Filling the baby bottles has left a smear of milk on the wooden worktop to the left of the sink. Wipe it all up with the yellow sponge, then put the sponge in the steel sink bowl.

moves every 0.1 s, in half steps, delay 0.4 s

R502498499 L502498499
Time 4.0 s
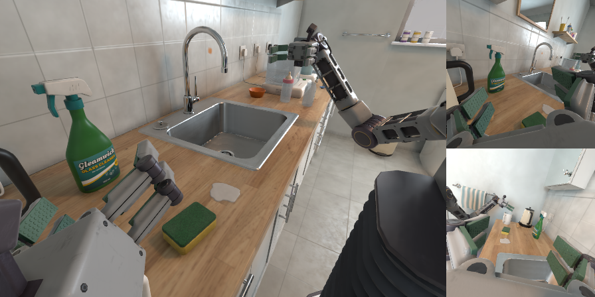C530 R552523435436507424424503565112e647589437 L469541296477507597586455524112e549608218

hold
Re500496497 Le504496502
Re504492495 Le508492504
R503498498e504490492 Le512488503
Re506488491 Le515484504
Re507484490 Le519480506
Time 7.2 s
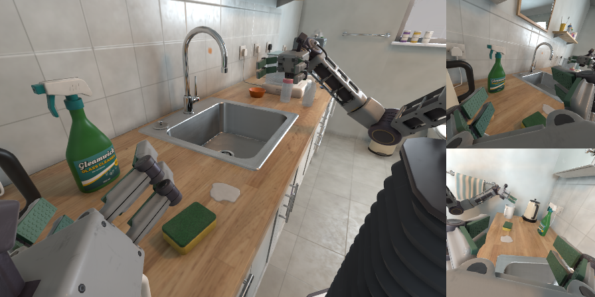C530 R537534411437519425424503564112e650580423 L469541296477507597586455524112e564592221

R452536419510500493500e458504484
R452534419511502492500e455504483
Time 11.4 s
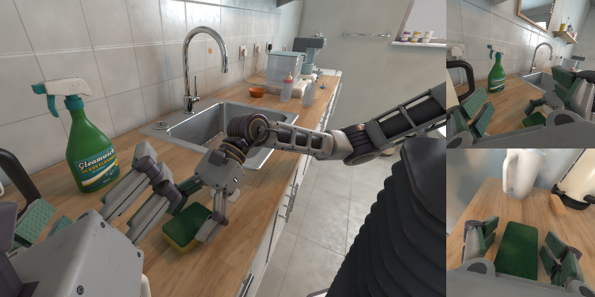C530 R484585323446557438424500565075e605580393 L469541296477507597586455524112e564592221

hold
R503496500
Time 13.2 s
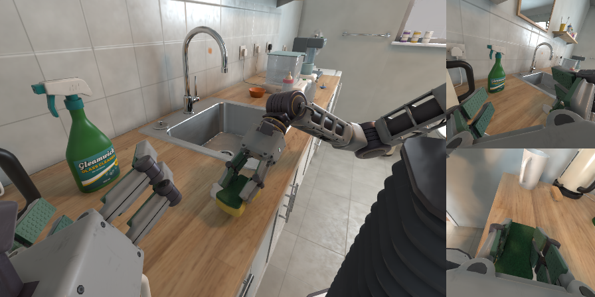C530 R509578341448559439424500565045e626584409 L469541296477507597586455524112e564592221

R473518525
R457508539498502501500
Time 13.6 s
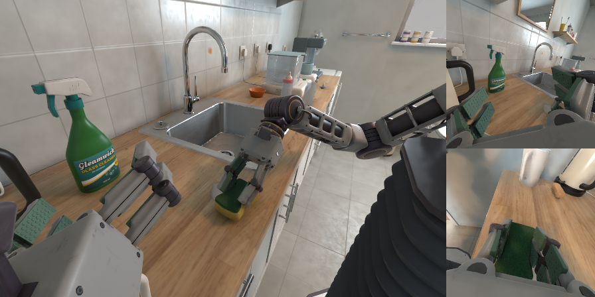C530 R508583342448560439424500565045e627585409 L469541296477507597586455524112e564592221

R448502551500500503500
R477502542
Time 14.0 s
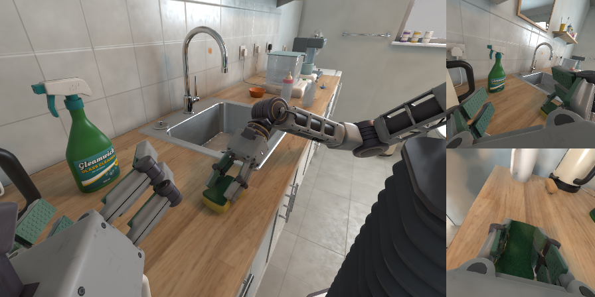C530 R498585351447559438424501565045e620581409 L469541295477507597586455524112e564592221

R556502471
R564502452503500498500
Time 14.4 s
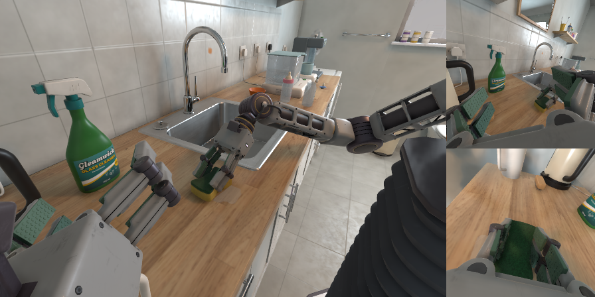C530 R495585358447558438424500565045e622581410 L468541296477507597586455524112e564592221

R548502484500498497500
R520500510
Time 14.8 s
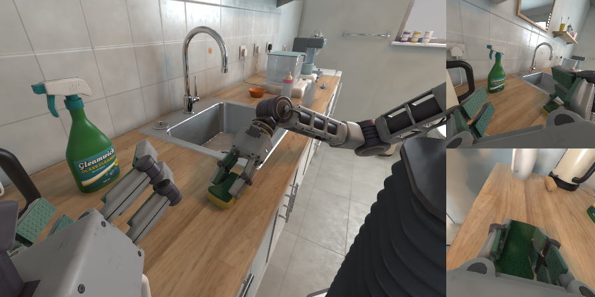C530 R506585350447559440425499566045e628584411 L469541296477507597586455524112e564592221

R445500553498500501500e462488496
R442500553498500501500e459484498
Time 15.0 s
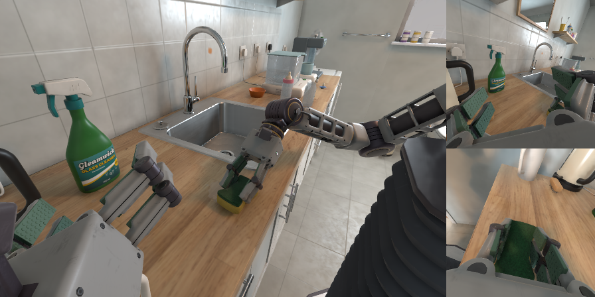C530 R511585348447560440424499565045e632584412 L469541295477507597586455524112e564592221

R451496549e463482500
R477476540
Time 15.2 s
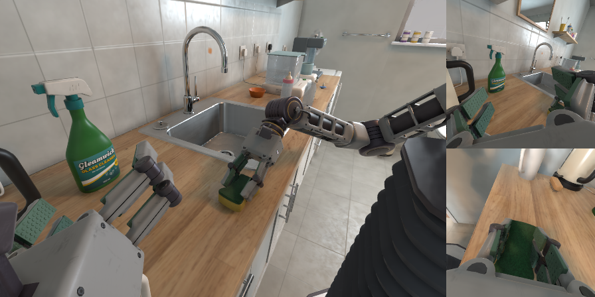C530 R510585350447560439424499565045e631584413 L469541295477507597586455524112e564592221

R501454534
R518436544
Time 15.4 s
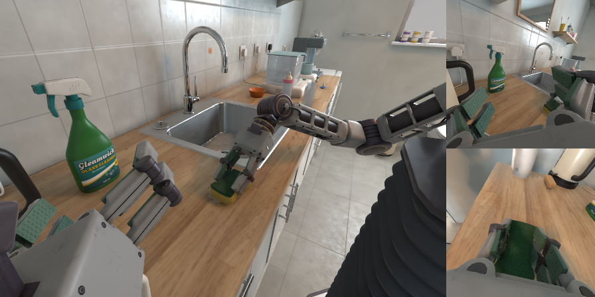C530 R502585358447559439424500565045e625582412 L469541296477507597586455524112e564592221

R523434560501502502500
R518454584500504500500
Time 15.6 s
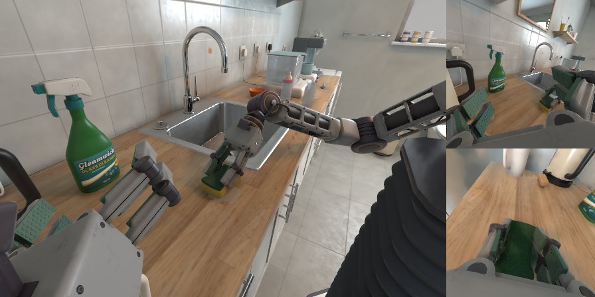C530 R498584363448559438424500565045e623580413 L468541296477507597586455524112e564592221

R510474600500506500500
R506486608500506500500e514484522
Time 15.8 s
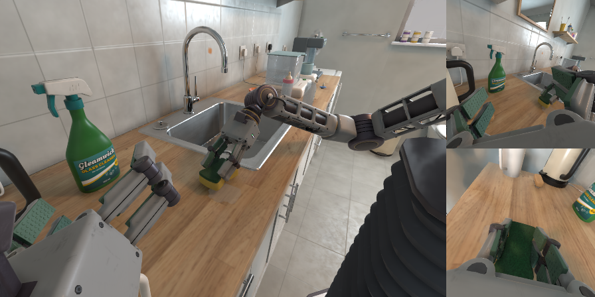C530 R498578366447559439424500565045e623578416 L468541296477507597586455524112e564592221

R505488604498506501500e510486517
R505490584e508488517
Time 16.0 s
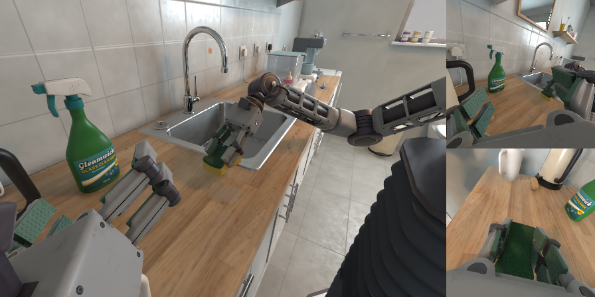C530 R500573372447559439425499566045e624576418 L469541295477507597586455524112e564592221

R506492558500504500500
R504494529
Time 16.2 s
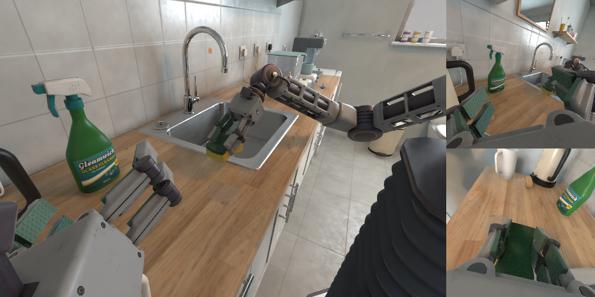C530 R501570386445559441427499568045e627573423 L469541296477507597586455524112e564592221

hold
hold
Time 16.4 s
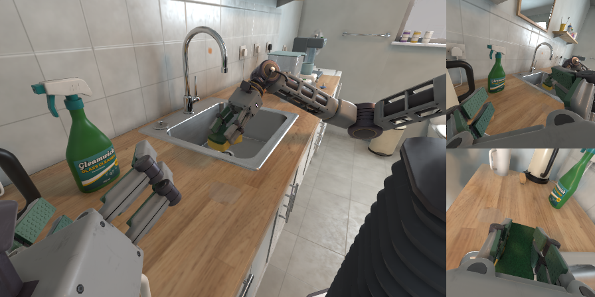C530 R502569397443558442428500570045e629572425 L469541296477507597586455524112e564592221

R502498499
R502500503
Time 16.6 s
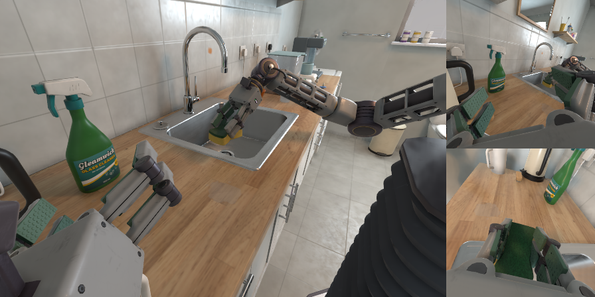C530 R502569401443558442429500570045e629572426 L469541296477507597586455524112e564592221

R510506523505502496500
R516512545507502492500
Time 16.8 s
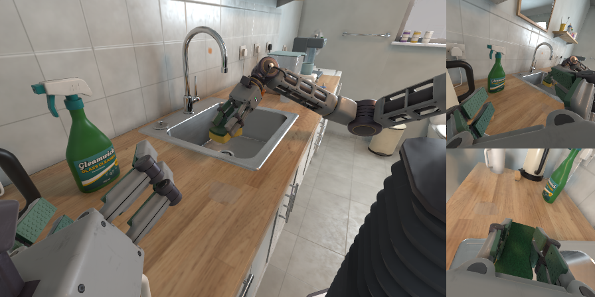C530 R502568402443558442429500570045e629571426 L469541296477507597586455524112e564592221

R521520569512504489500
R522530583514506485500
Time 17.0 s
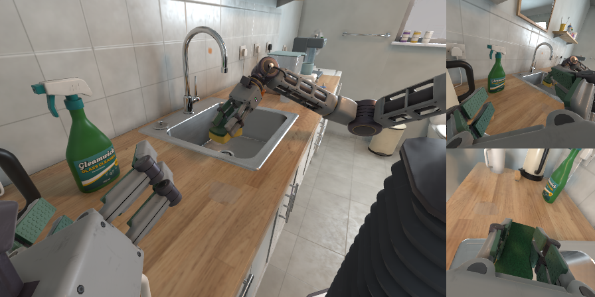C530 R502568402443558442429500570045e629571426 L469541296477507597586455524112e564592221

R520540587514504485500
R513548585514504485500
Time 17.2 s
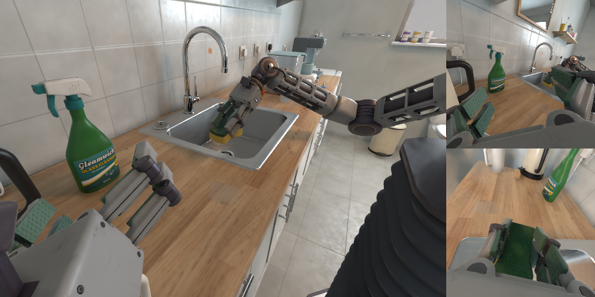C530 R503570406444561444430500571045e630570428 L469541296477507597586455524112e564592221

R499562573515506486500e480488500
R485574561513504488500
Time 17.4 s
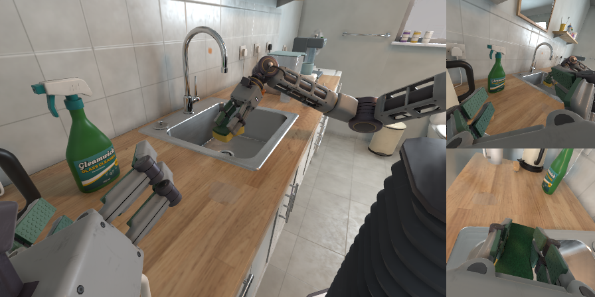C530 R506573414446566448431500572045e632567431 L469541296477507597586455524112e564592221

R475580543510504490500
R468584534508504491500
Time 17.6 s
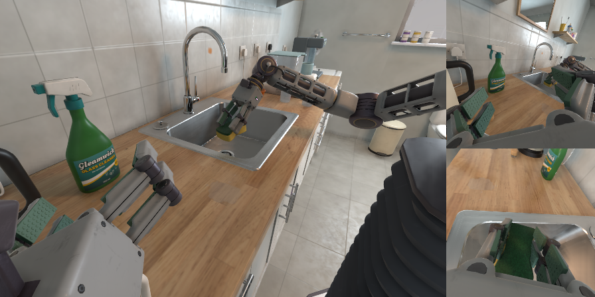C530 R508578424449572452432501573045e632565433 L469541296477507597586455524112e564592221

R463586527510504493500
R462582526510504493500
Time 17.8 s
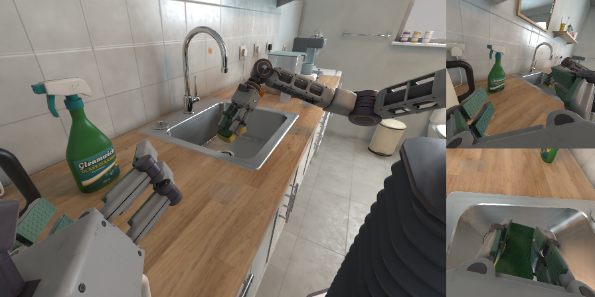C530 R507585432452576457433501575045e629564432 L469541296477507597586455524112e564592221

R468578521508504494500
R475570516508502497500
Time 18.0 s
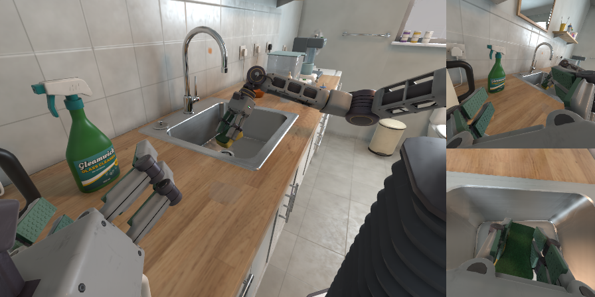C530 R505592436454579459434501575045e627564431 L469541296477507597586455524112e564592221

R482564513506502498500
R488558507
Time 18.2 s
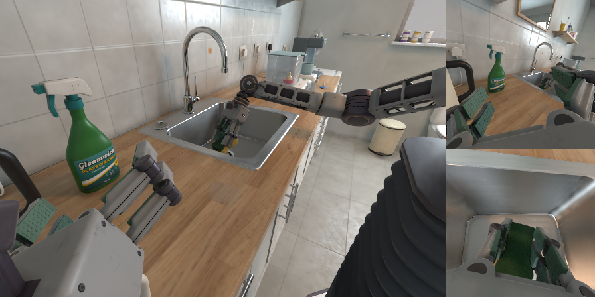C530 R499605440457582462435501576045e618562428 L469541296477507597586455524112e564592221

R494546502
R499534498
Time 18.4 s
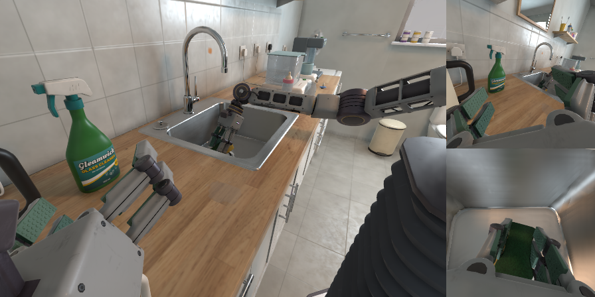C530 R496614443459584465436501577045e613561425 L469541296477507597586455524112e564592221

R502518499
hold
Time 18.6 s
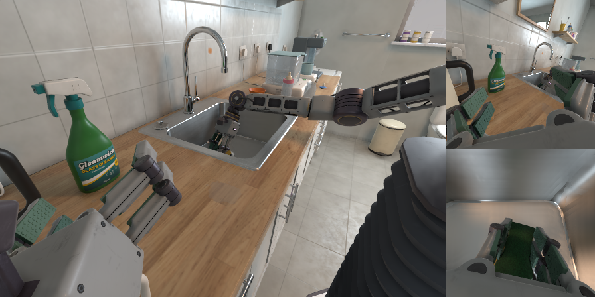C530 R494621444460585466436501577045e609560423 L469541296477507597586455524112e564592221

hold
hold
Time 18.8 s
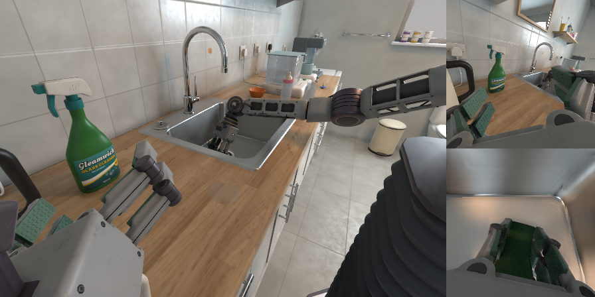C530 R493626445460585466436500577045e607560421 L469541296477507597586455524112e564592221

R502502496500500500540
R502502496
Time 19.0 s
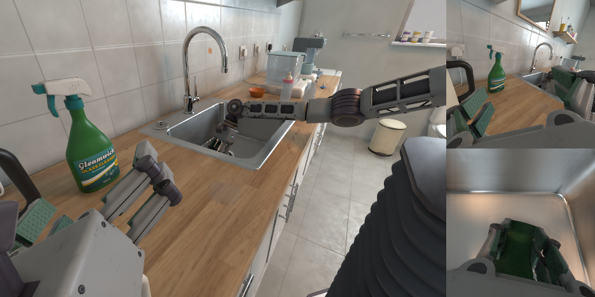C530 R493627445459585466436500577045e607560421 L469541296477507597586455524112e564592221

hold
hold
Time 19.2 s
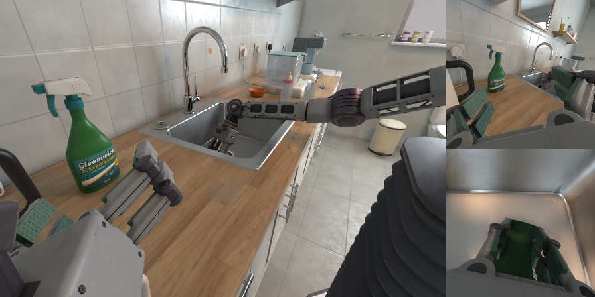C530 R493627445459585466436500577045e607560421 L469541296477507597586455524112e564592221

hold
hold
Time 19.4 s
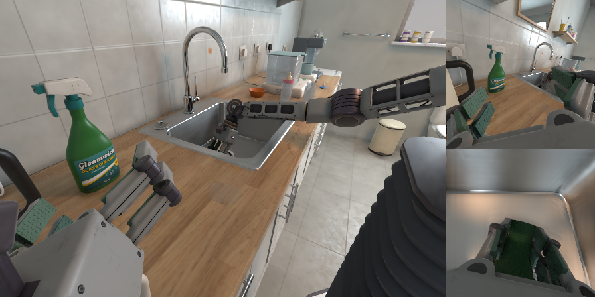C530 R493627445459585467436500577057e607560421 L469541296477507597586455524112e564592221

R504484499500500500505
R508464501
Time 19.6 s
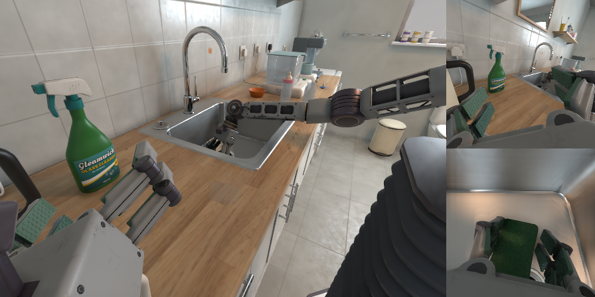C530 R493628445459585466436500577086e607561421 L469541296477507597586455524112e564592221

R516442501497500502511e524506515
R523424498495500506500
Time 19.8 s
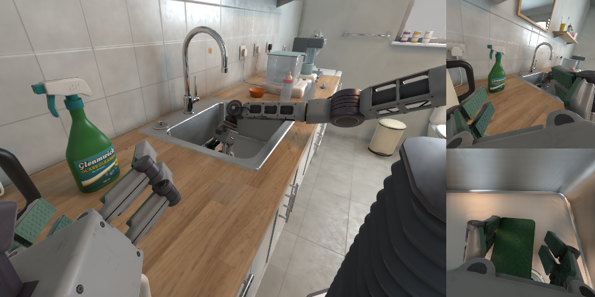C530 R493628444459585466436500577086e607561421 L469541296477507597586455524112e564592221

R532414493492500509504
R540410487490500513500
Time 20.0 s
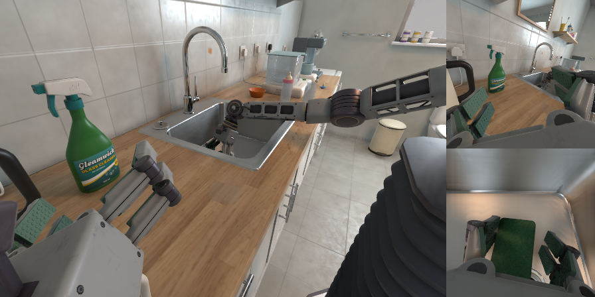C530 R493626445460585466436500577090e608561422 L469541296477507597586455524112e564592221

R544414482488500514503
R546414481484500515500
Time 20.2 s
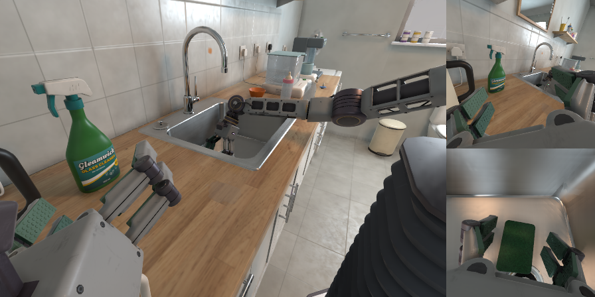C530 R495619444458584466436500577098e614563425 L469541296477507597586455524112e564592221

R547414480484498515503
R546416478485498516500e552514509
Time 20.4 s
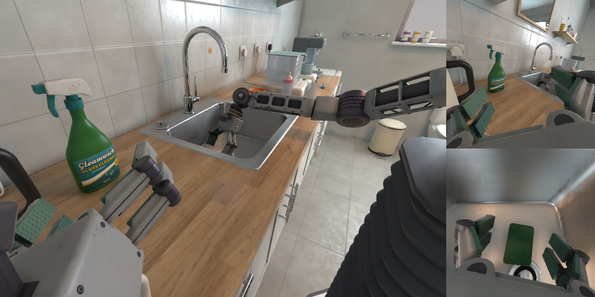C530 R499609443455581463437499577101e622564429 L469541296477507597586455523112e564592221

R544416479485500516503e548514504
R544418479485500516500e545510504
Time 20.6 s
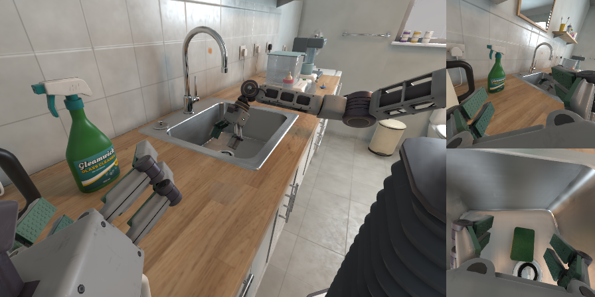C530 R504600441450577460437499578104e629566431 L469541296477507597586455524112e564592221

R540428483488498514500
R529448486490498510500
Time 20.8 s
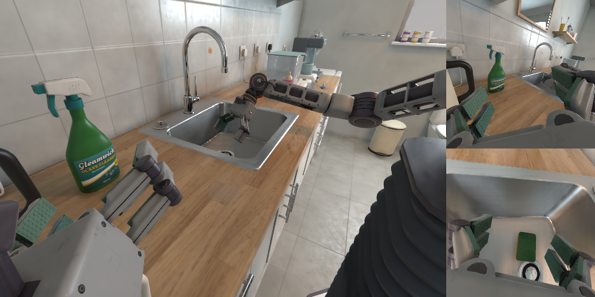C530 R509591439446572456437499577108e636567432 L469541296477507597586455524112e564592221

R517466492492498506500
hold
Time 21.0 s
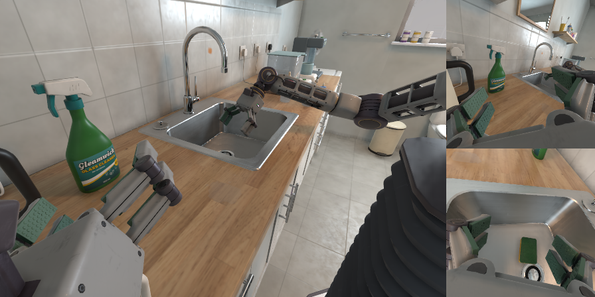C530 R513582436441566453437499578111e642568433 L469541296477507597586455524112e564592221

R502496499498500501500
R502498499
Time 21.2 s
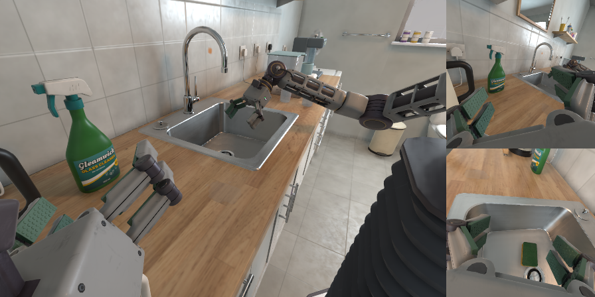C530 R518575435439562451437499577111e646568434 L469541296477507597586455524112e564592221

hold
hold
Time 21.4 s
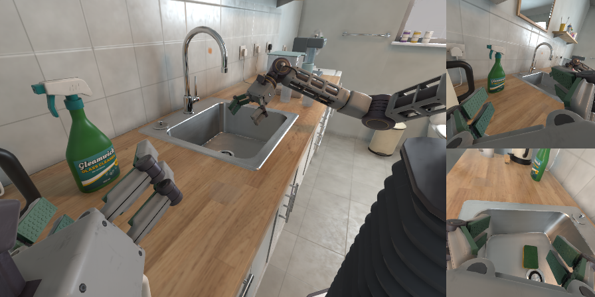C530 R519572434438559449436500577111e646568434 L469541296477507597586455524112e564592221

hold
hold
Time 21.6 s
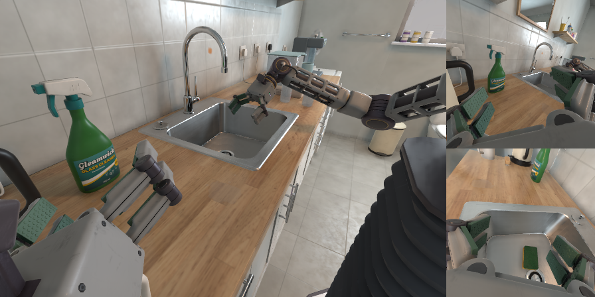C530 R519573434438559449436500577111e647569433 L469541296477507597586455524112e564592221

hold
hold
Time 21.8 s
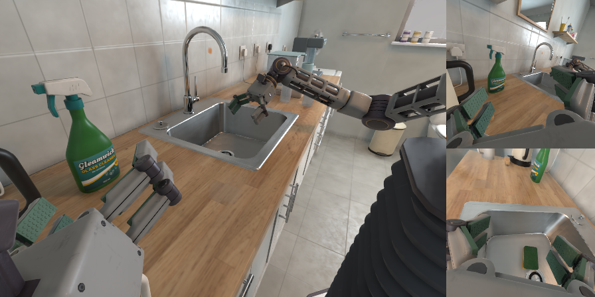C530 R519572434438559449436500577111e647568433 L469541296477507597586455524112e564592221

hold
hold
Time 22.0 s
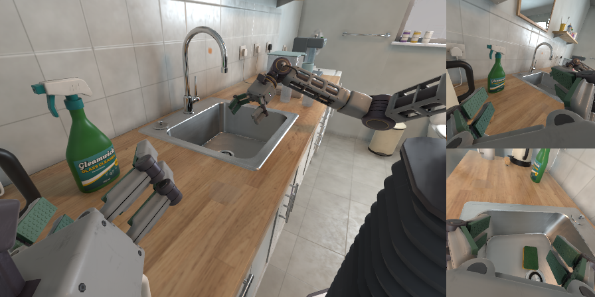C530 R519572434438559449436500577111e647568433 L469541296477507597586455524112e564592221

hold
hold
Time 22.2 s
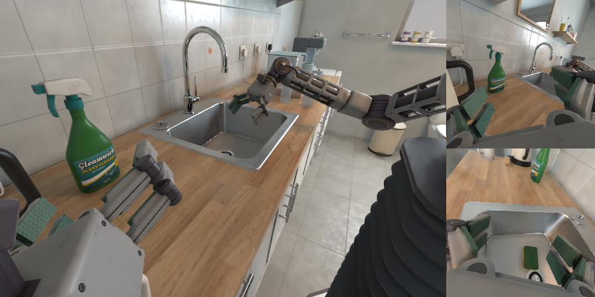C530 R519572434438559449436500577111e647568434 L469541296477507597586455524112e564592221

hold
hold
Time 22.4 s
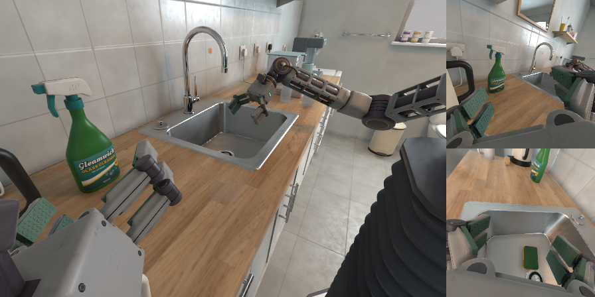C530 R519572434438559449436500577111e647568434 L469541296477507597586455524112e564592221

hold
hold
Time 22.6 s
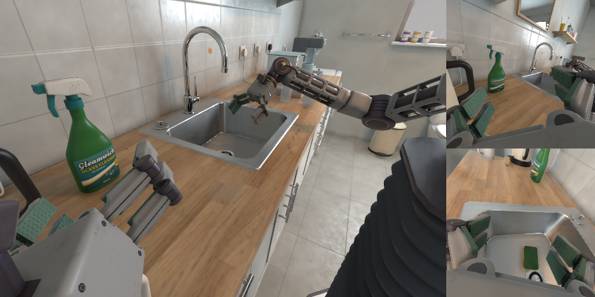C530 R519572434438559449436500577111e647568433 L469541296477507597586455524112e564592221

hold
hold
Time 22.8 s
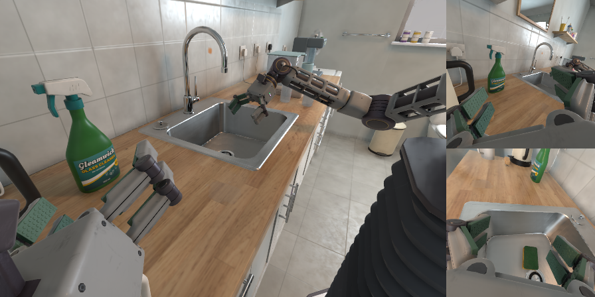C530 R519572434438559449436500577111e647568433 L469541296477507597586455524112e564592221

done
